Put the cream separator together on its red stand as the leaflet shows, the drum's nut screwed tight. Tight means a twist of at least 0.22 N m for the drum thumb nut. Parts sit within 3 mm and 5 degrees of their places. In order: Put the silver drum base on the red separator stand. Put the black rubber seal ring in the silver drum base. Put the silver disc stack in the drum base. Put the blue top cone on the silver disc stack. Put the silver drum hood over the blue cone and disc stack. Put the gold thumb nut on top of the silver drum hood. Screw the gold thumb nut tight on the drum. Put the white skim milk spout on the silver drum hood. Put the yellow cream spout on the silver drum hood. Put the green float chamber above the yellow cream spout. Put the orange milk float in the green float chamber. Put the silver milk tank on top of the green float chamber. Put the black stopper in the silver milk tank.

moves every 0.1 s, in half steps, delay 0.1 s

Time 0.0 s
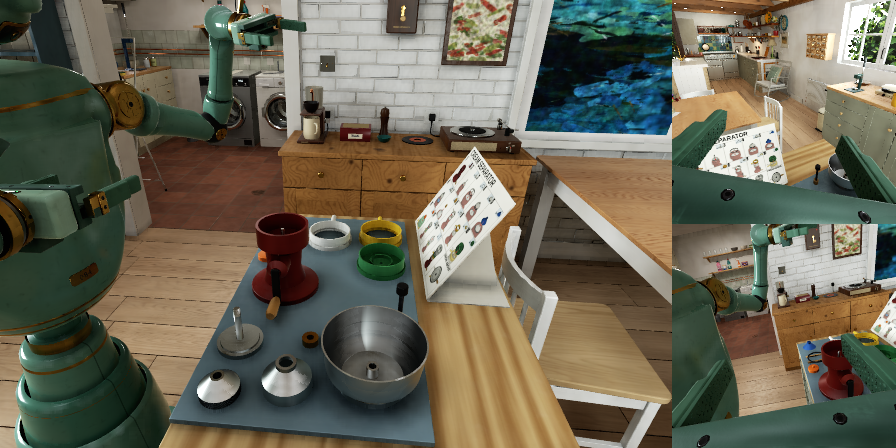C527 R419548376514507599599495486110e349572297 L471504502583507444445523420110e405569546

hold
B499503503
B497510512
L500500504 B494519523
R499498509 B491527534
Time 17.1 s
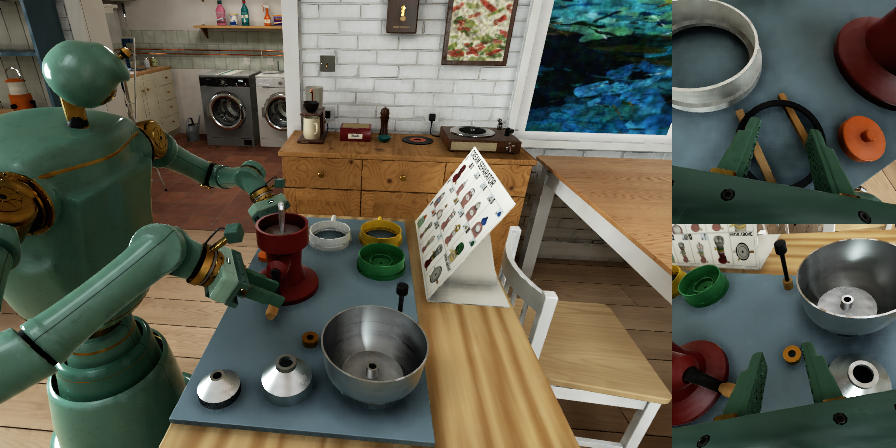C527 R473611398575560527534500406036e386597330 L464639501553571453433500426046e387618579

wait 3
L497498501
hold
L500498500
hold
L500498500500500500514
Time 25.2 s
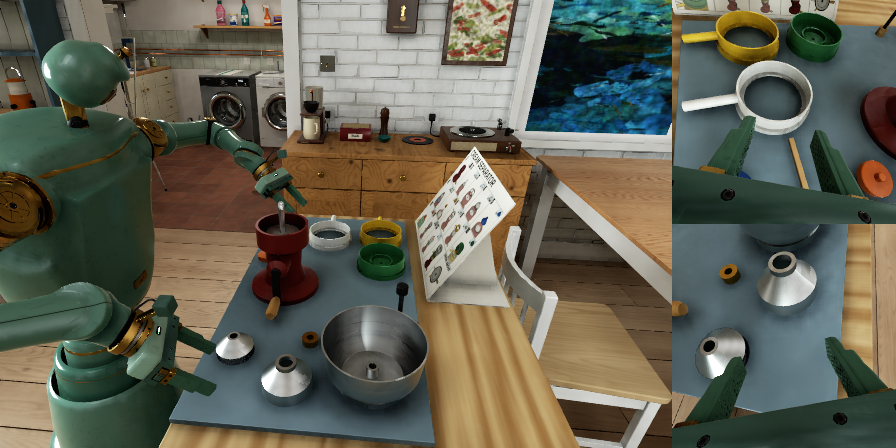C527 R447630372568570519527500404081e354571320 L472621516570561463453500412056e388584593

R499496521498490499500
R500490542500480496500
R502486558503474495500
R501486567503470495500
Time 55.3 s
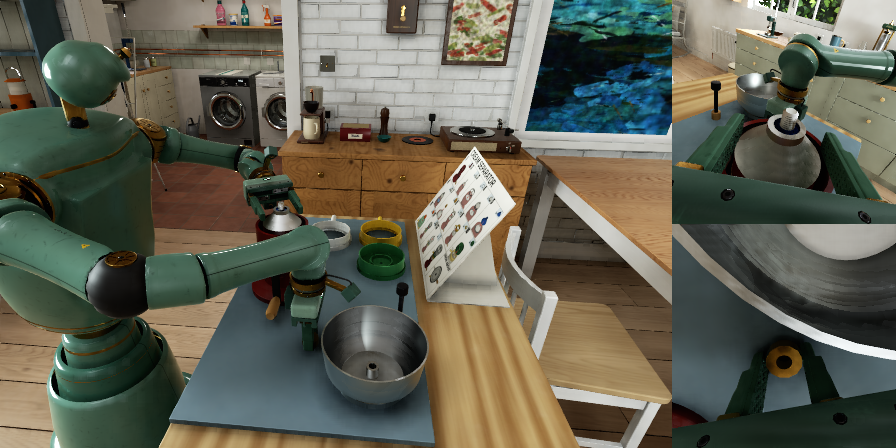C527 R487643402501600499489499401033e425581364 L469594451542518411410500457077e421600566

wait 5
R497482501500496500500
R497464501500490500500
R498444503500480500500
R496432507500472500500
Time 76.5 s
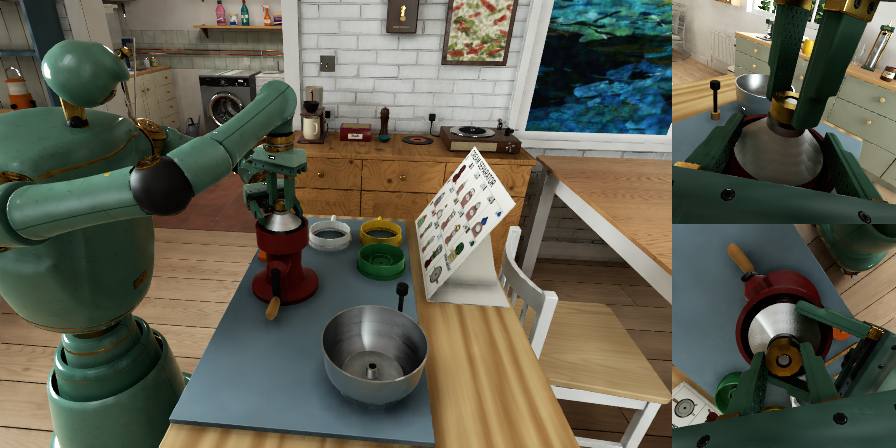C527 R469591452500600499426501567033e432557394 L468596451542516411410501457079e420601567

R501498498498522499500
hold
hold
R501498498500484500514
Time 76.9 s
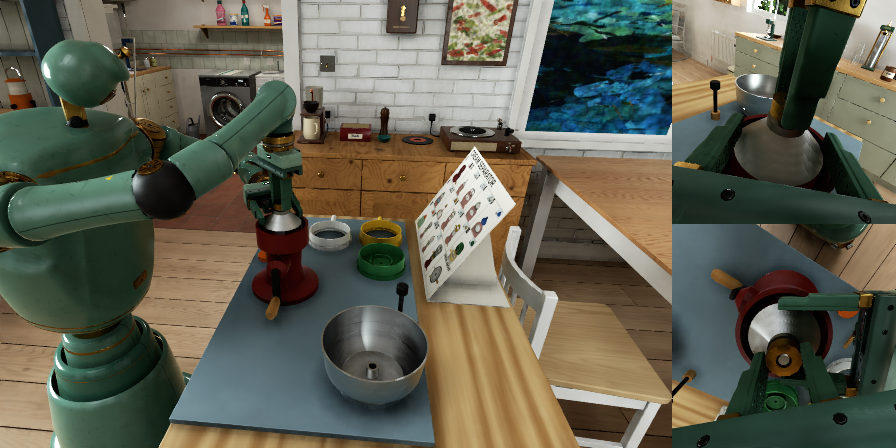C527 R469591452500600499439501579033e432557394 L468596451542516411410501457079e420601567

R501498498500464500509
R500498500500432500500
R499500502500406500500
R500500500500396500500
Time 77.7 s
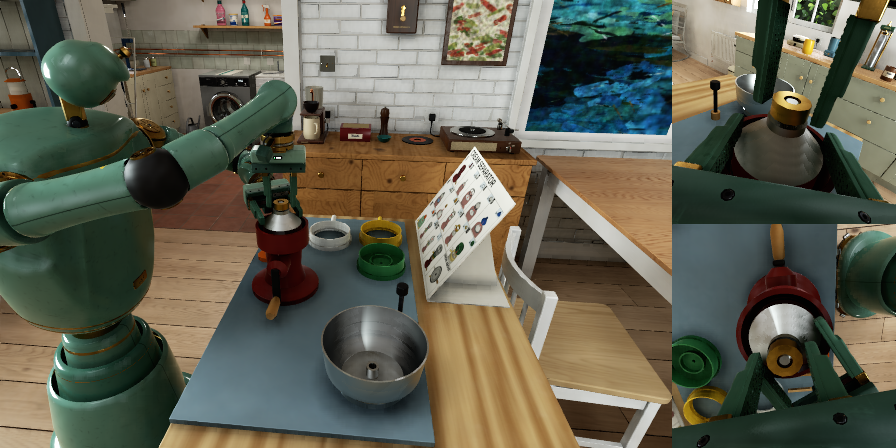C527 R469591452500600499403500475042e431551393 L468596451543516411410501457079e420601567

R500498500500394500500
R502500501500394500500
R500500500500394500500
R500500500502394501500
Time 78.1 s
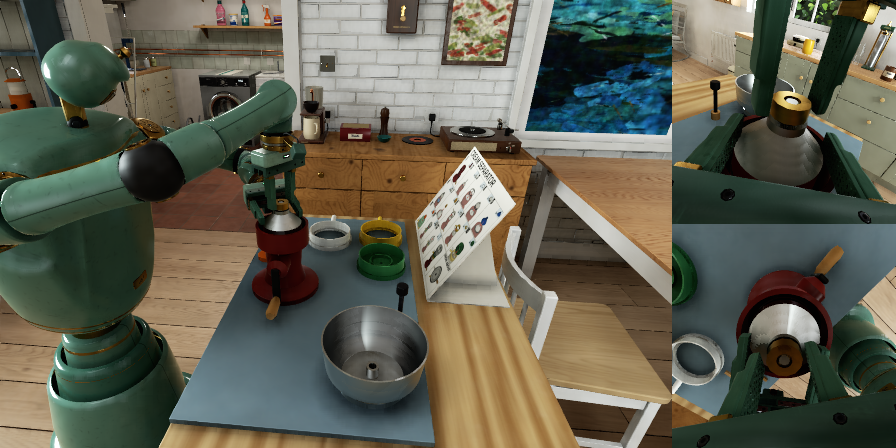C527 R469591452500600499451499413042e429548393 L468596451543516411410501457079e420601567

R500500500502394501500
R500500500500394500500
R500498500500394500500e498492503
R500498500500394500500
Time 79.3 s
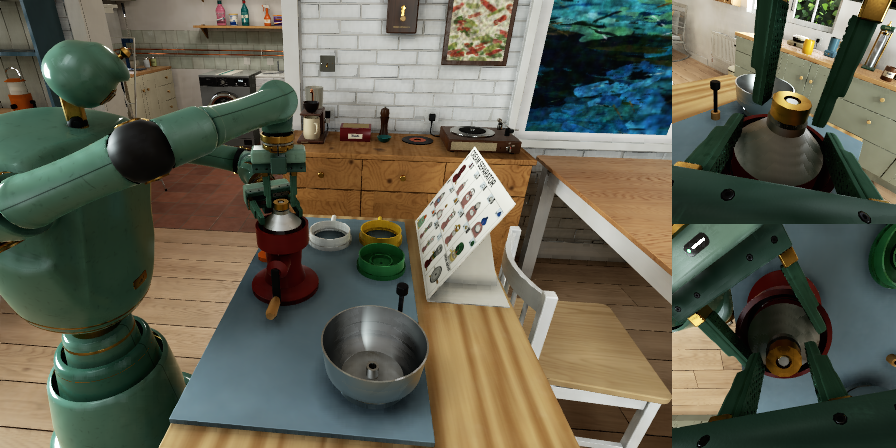C527 R469591452500600499595500531042e427541394 L468596451543516411410501457079e420601567

R503498499500392500500
R500498500500392500500
R500500500500394500500
R500502500500394500500
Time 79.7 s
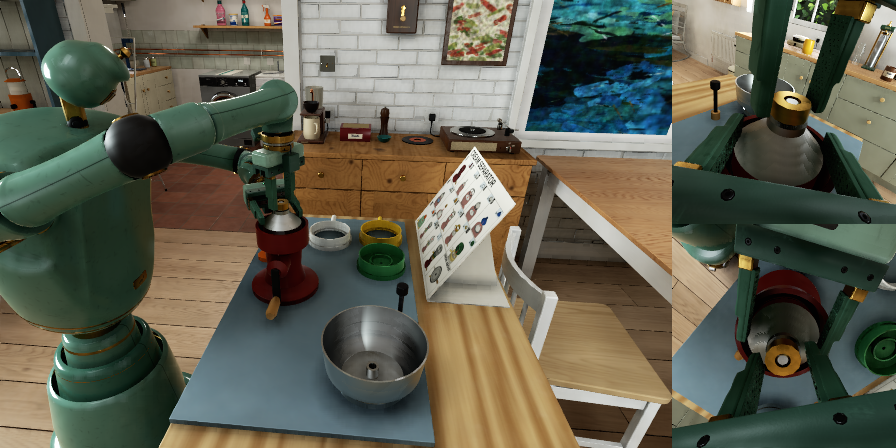C527 R469590452500600499543501590042e426539394 L468596451543516411410501457079e420601567

R500500500500400500500
R500500500500438500500
hold
R500500500499498502500
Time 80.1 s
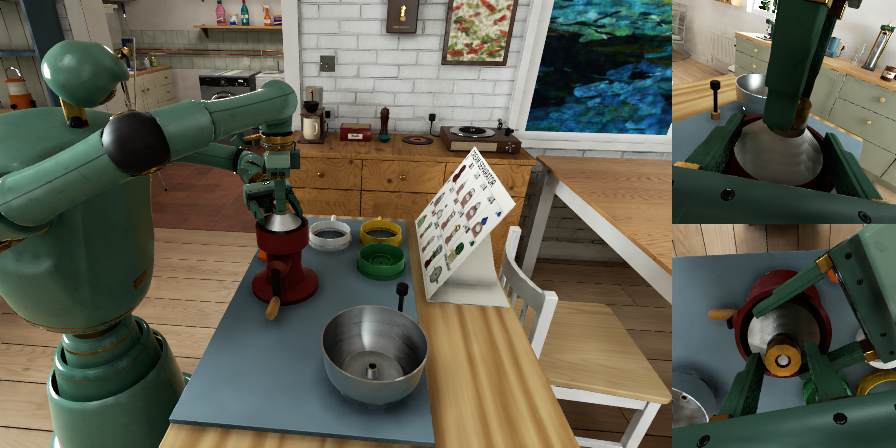C527 R469591452501600499487501599042e426539394 L468596451543516411410501457079e420601567

hold
R500498500500500500500
R500498500500502500481
R501500498500516500500
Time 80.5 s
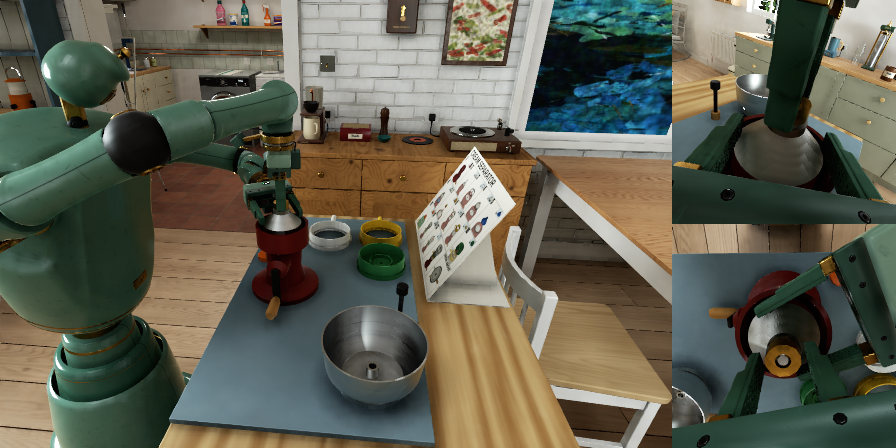C527 R469590452500600499487501599042e426539394 L468596451543516411410501457079e420601567

R500500500500534500500e504508498
R500502500500566500500
R500502500498592499500
R500502500498604499500
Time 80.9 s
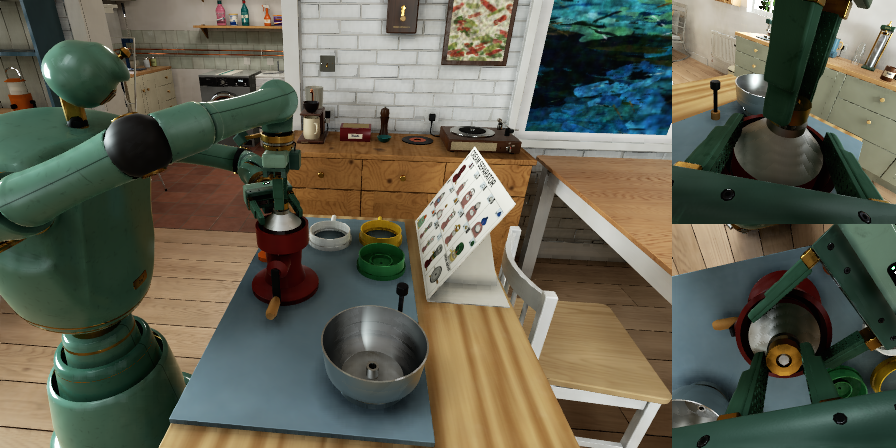C527 R469590452500600499523501597033e427540394 L468596451543516411410501457079e420601567

R500502500498606499500
R501502498500608500500
R501502498500606500500
R500500500498606499500
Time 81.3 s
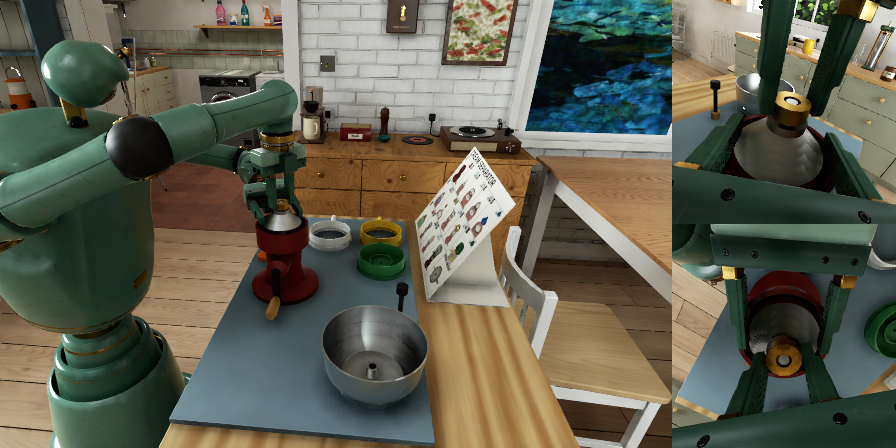C527 R469590452500600499586501551033e427541394 L468596451543516411410501457079e420601567

R500500500498608499500e505512499
R500500500498608499500
R500500500500606500500
R500500500500606500500
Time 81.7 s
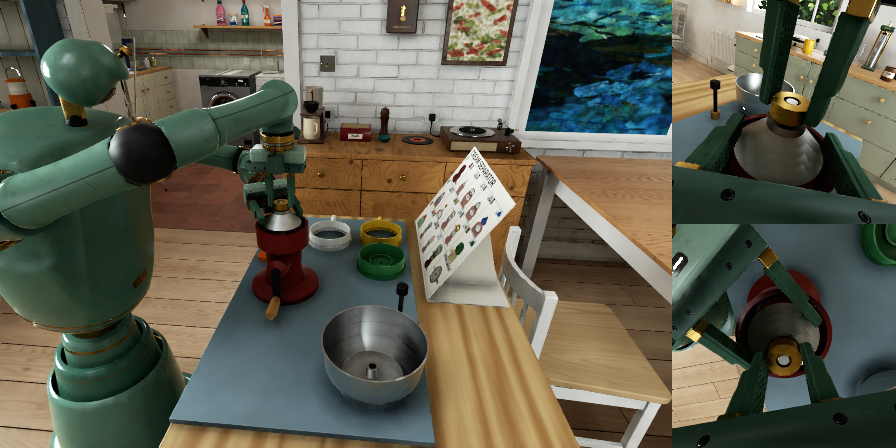C527 R469591452500600498597500474033e428543393 L468596451542516411410501457079e420601567

R500500500500608500500
R500500500498608499500
R500500500498606499500
R502500501500606500500
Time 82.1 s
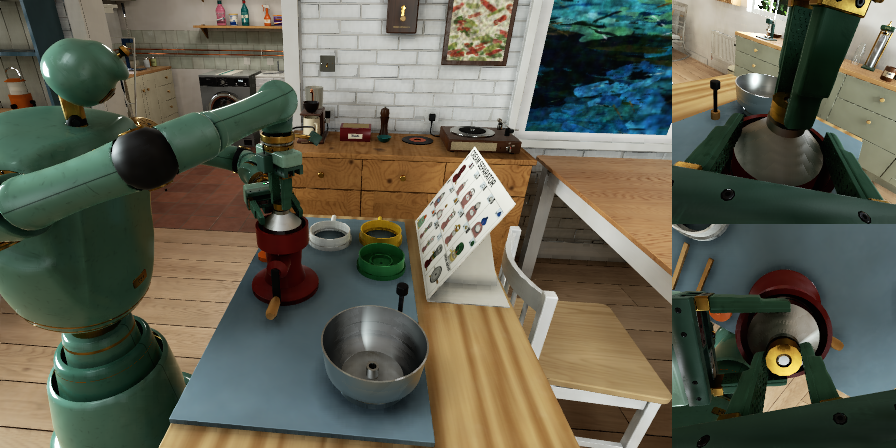C527 R469591452500600499548499412033e429545393 L468596451542516411410501457079e420601567

R501500498500608500500e507518500
R501500498500606500500
R501500498500606500500
R502500501498606499500
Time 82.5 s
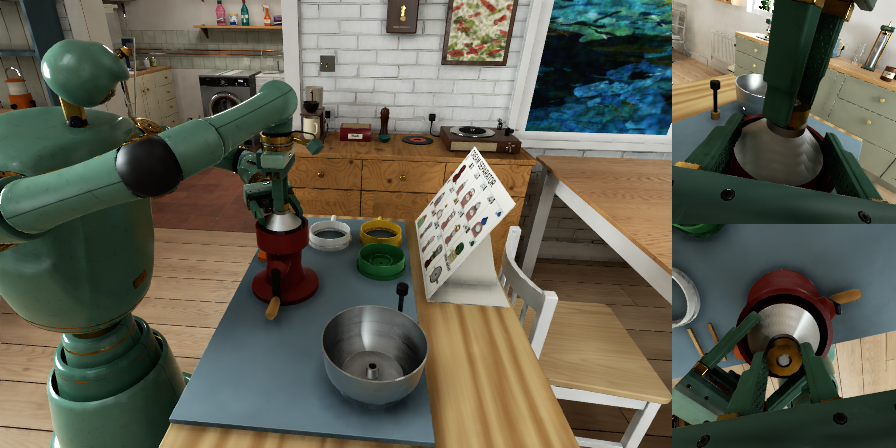C527 R469591452500600499471499404033e430548393 L468596451543516411410501457079e420601567

R502500501497608501500
R501500498500608500500
R501500498500606500500
R501500498498606499500
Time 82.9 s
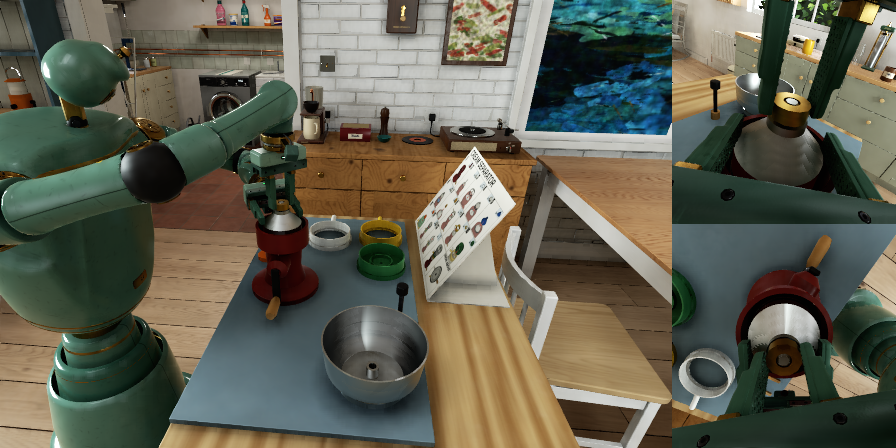C527 R469591452500600499411500455033e430551393 L468596451543516411410501457079e420601567

R500500500498608499500e507522504
R500500500500606500500
R503500499500606500500
R503500499500606500500
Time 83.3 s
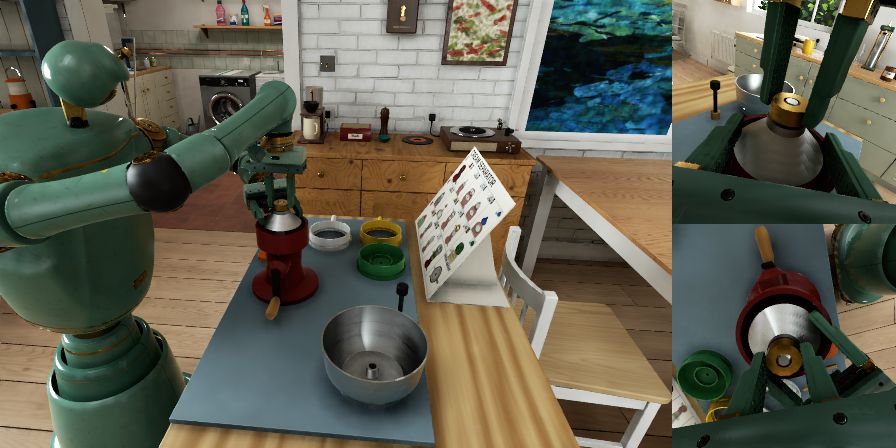C527 R469591452500600499405500533033e432555394 L468596451542516411410501457079e420601567

R501500498500600500500
R501500498500562500500
R500500500500522500500
hold
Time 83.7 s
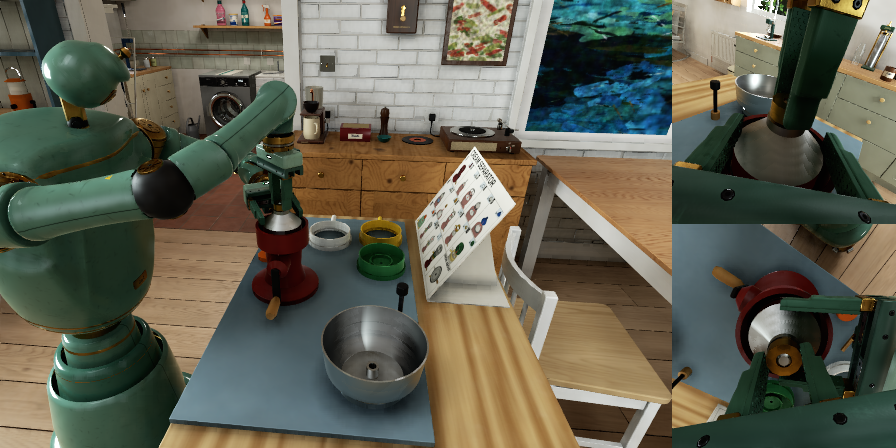C527 R469591452500600499439500579033e432557394 L468596451542516411410501457079e420601567

hold
R501500498500484500514
R501500498500464500509
R500500500500434500500
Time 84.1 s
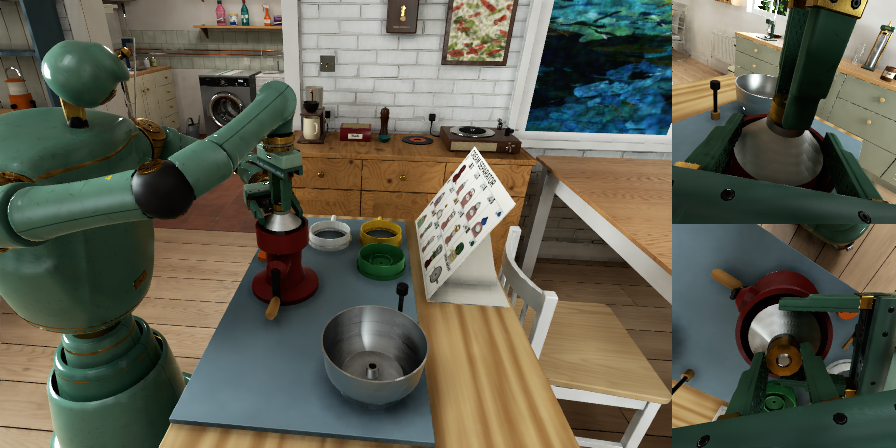C527 R469591452500600499433501574047e432556394 L468596451543516411410501457079e420601567

R499500502500406500500
R502500501500394500500
R502498501502394501500
R500498500502394501500
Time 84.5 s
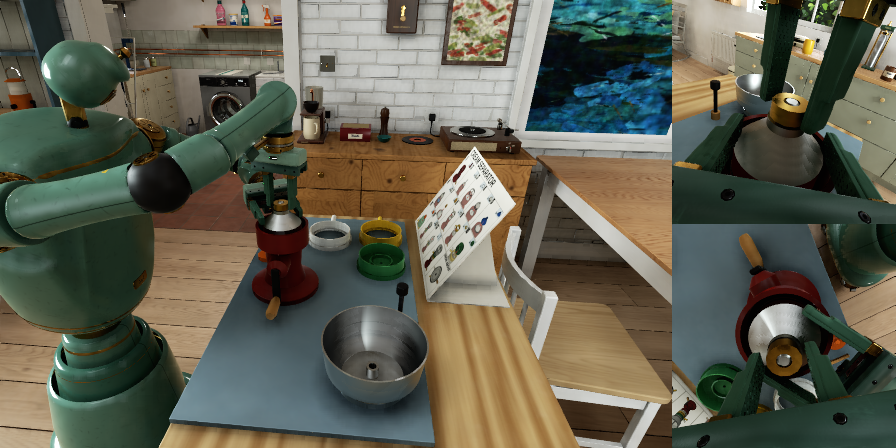C527 R469591452500600499401500514042e431552393 L468596451543516411410501457079e420601567

R500500500502394501500
R500500500500394500500
R500500500501394498500e498494496
R500500500502392501500
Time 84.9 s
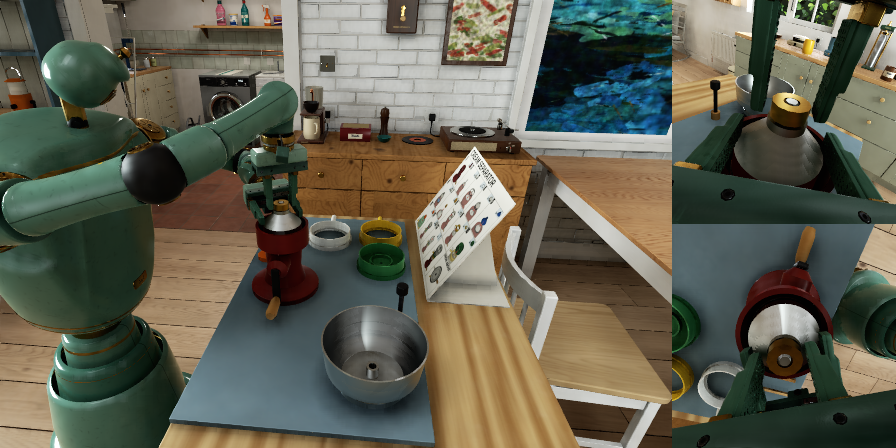C527 R469591452500600499421499439042e430549393 L468596451543516411410501457079e420601567

R501500498502392501500
R500500500500394500500
R500498500500394500500
R499500502502394501500
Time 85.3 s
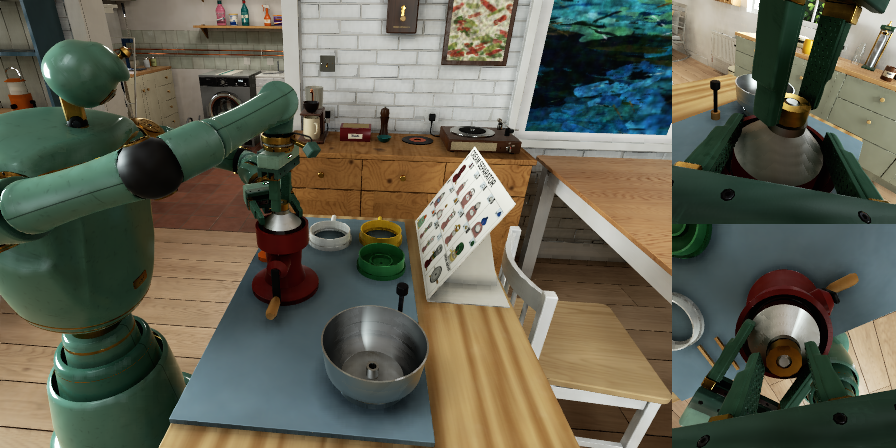C527 R469591452499600499489499401042e429546393 L468596451543516411410501457079e420601567

R500500500502394501500
R500500500502394501500
R502500501503394499500
R500498500501394498500
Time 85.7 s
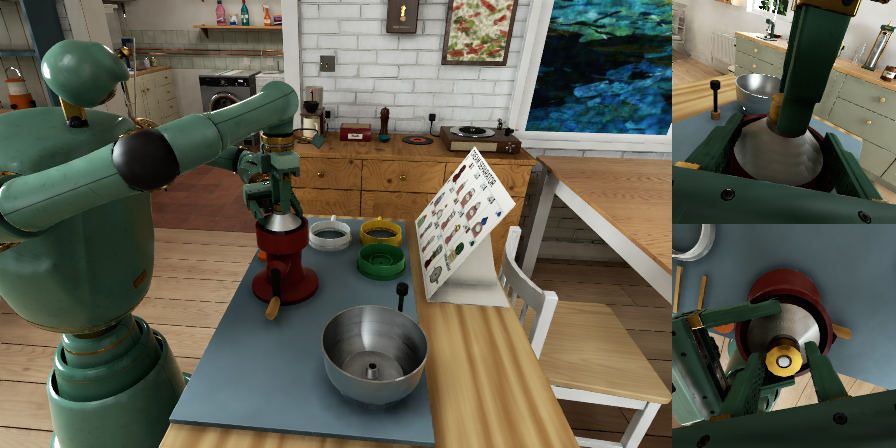C527 R469591452499600499564500423042e428544393 L468596451543516411410501457079e420601567

R501498498500394500500
R500500500500394500500
R500500500502394501500
R500500500502394501500
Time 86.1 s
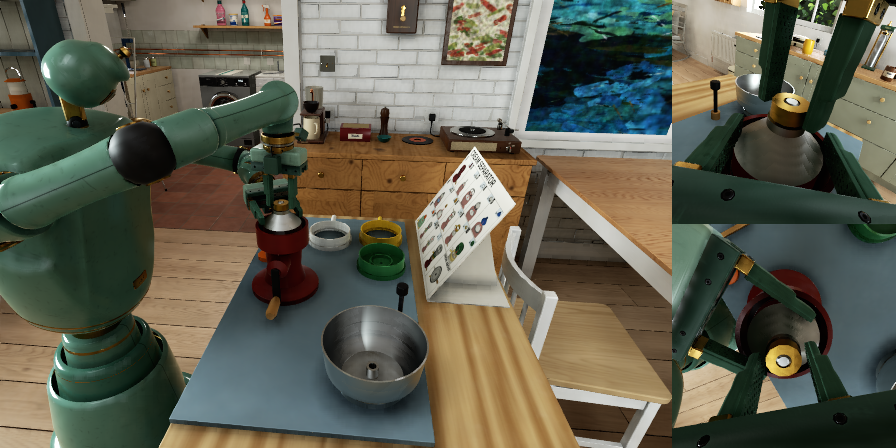C527 R469591452500600499600500492042e427542394 L468596451543516411410501457079e420601567

R503500499500392500500e501500503
R500500500500392500500
R500500500502394501500
R500500500500394500500
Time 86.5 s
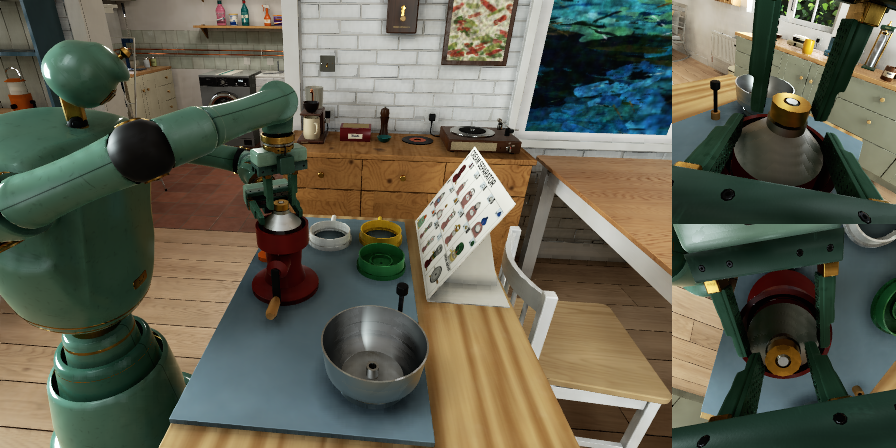C527 R469591452500600499575501567042e427541394 L468596451543516411410501457079e420601567

R500500500500394500500
R500500500500394500500
R502500501500400500500
R500500500499438502500
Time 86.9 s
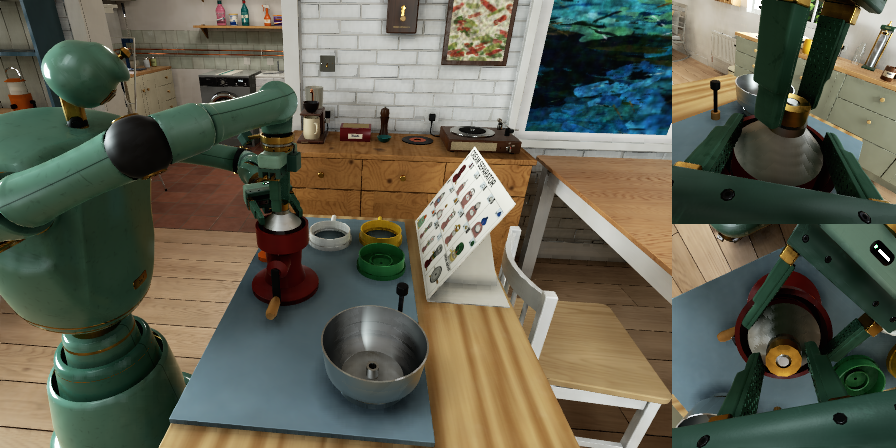C527 R469591452501600499505501600042e426539394 L468596451543516411410501457079e420601567

R500500500
R500500500500498500500
hold
hold
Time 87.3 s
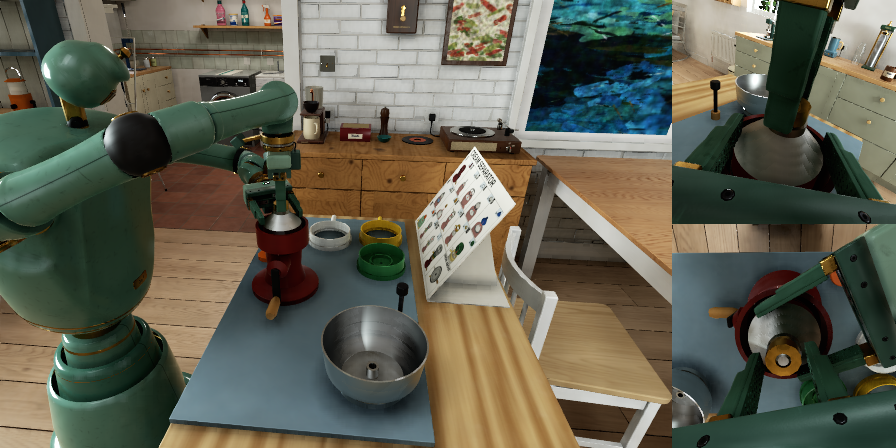C527 R469591452500600499486502599042e426539394 L468596451543516411410501457079e420601567

R500500500500516500481
R500500500500536500500
R500500500500564500500
R500500500500588500500
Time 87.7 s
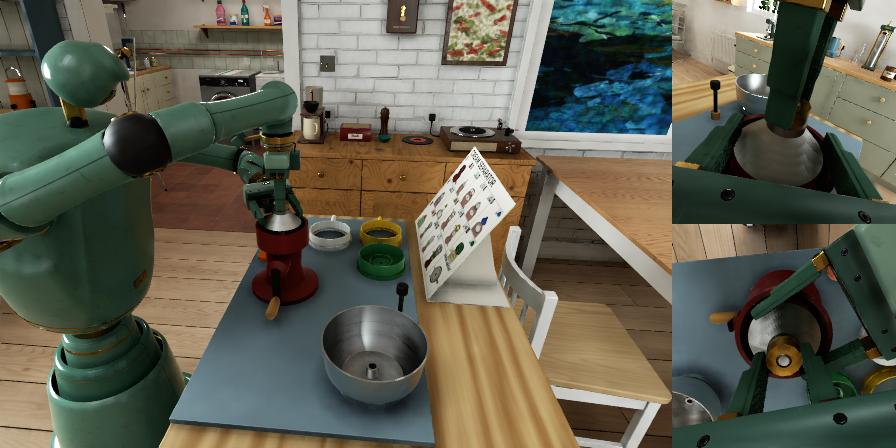C527 R469591452500600498505501600033e426539394 L468596451543516411410501457079e420601567

R500500500500598500500
R500500500500600500500
R500500500501600498500
R500500500501602498500e507512497
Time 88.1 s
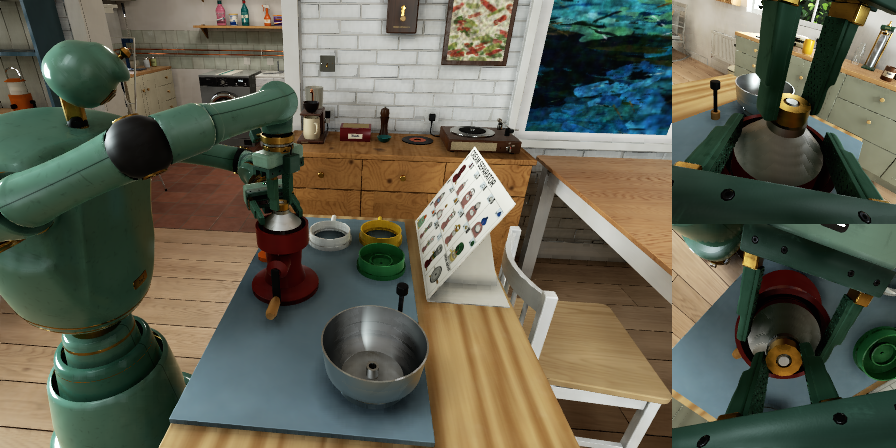C527 R469591452500600499571501571033e427540394 L468596451542516411410501457079e420601567

R502500501500600500500
R502500501500600500500
R502500501499602497500
R502500501499602497500
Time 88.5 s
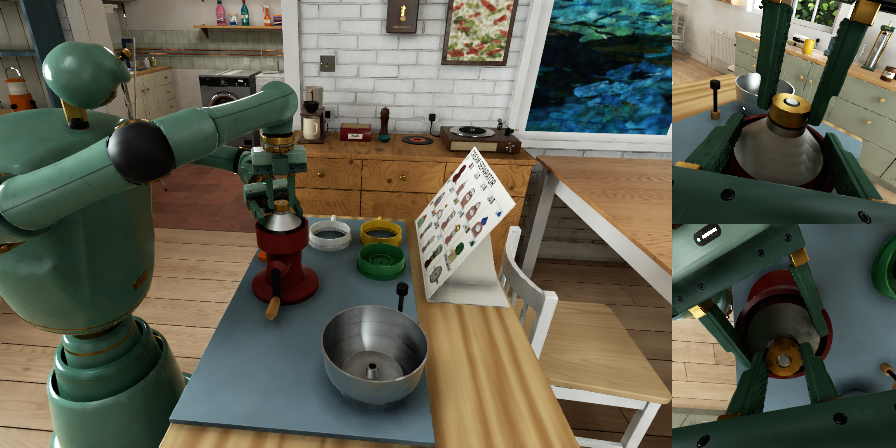C527 R469591452500600498600500503033e428542394 L468596451542516411410501457079e421602567

R502500501501602498500
R503500499501602498500
R503500499499600497500e507512497
R503498499498600499500
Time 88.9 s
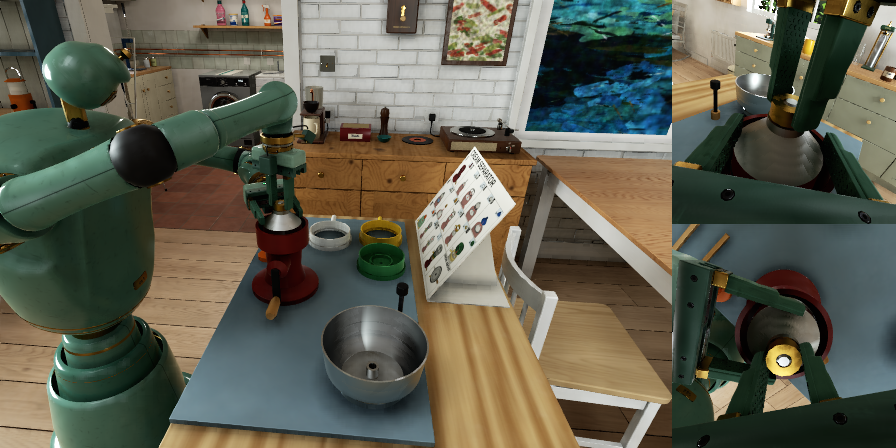C527 R469591452500600499574499433033e428544393 L468596451543516411410501457079e420601567

R503500499499602497500
R503500499499602497500
R503498499498600499500
R503498499498600499500
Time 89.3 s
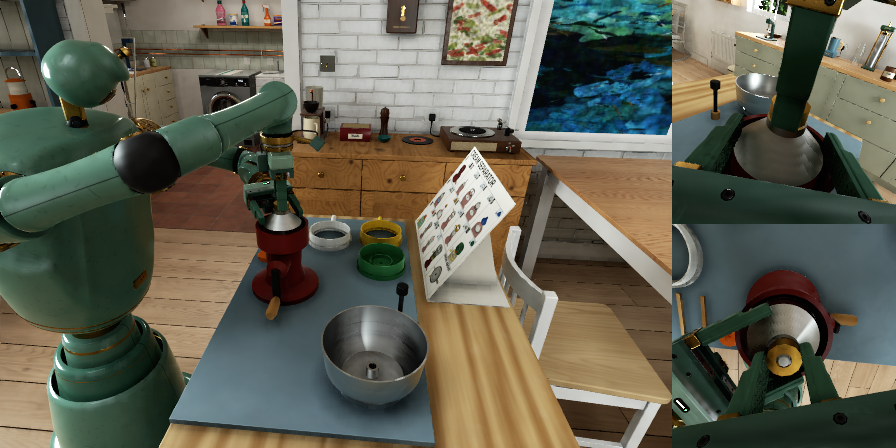C527 R469591452500600498507498400032e429546393 L468596451543516411410501457079e420601567

R501498498499602497500
R501498498499598497500e505516499
R501498498498584499500
R501498498500570500500
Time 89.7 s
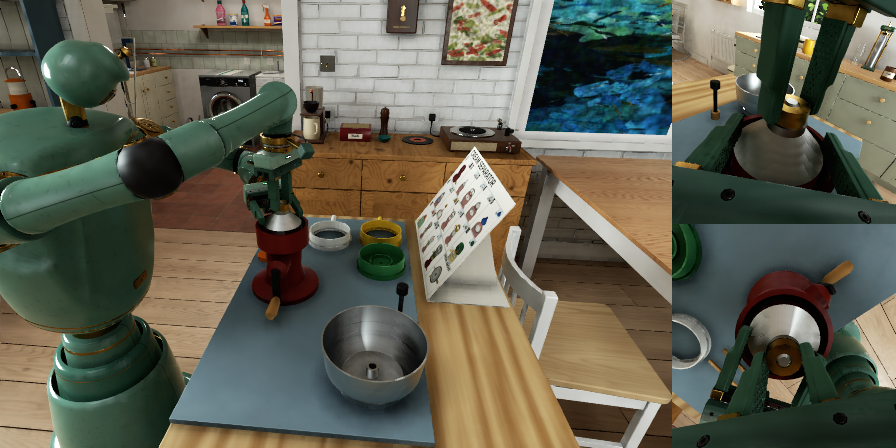C527 R469591452500600498439499421032e430549393 L468596451542516411410501457079e420601567

R501498498500562500500
R501498498500560500500
R500498500498560499500
R500498500498560499500
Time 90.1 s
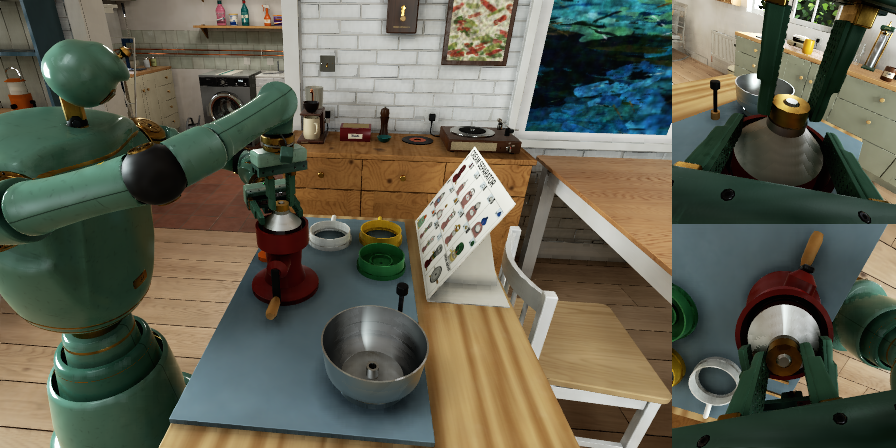C527 R469591452500600498409499458032e431551393 L468596451542516411410501457079e420601567

R500498500500558500500
R501498498500560500500
R501498498500560500500
R501498498500560500500
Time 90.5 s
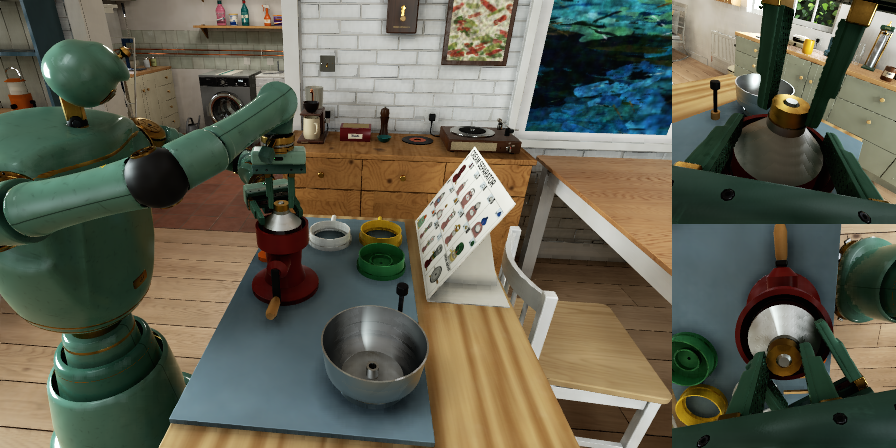C527 R469591452500600498400500501032e431552393 L468596451542516411410501457079e420601567

R500500500500560500500
R500500500499558497500
R500500500498546499500e503516502
R500500500502486501500e500496500 L500500500500500500500
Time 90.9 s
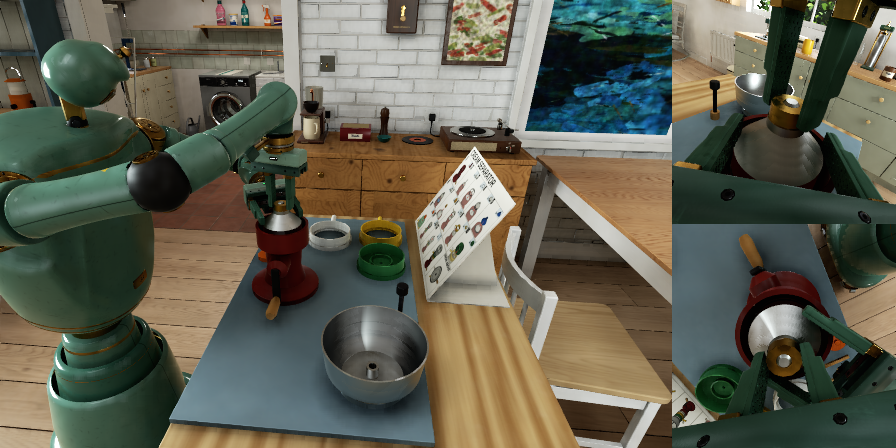C527 R469591452500600498409501542032e432555394 L468596451542516411409501458079e420601567

hold
R500500500500486500500
hold
hold
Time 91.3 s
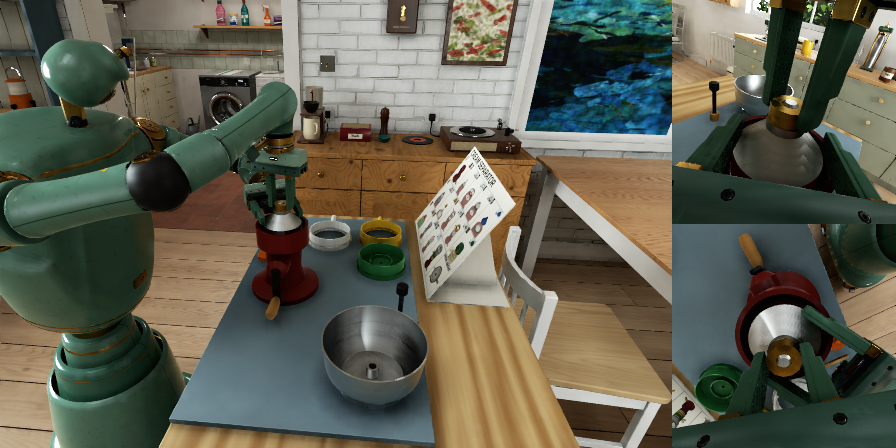C527 R469591452500600499406500533032e431553393 L468596451542515411409501458078e420601567

R500500500500498500518 L499500502502500501510
hold
hold
hold
